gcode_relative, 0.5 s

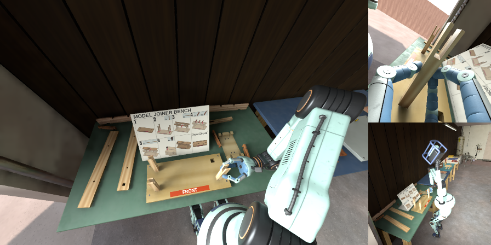R 188 -12 122, -5 100 0, 100 5 1, 13, tips 0 -22 146, 5 10 141, -5 10 141. Base. Head -10 52. Camera 47 197 710, 61 -11 -79, -17 -99 0

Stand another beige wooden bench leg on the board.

G91 G1 X0.1 Y0.0 Z-11.3 A0.1 B0.0 C-0.5 S0.0
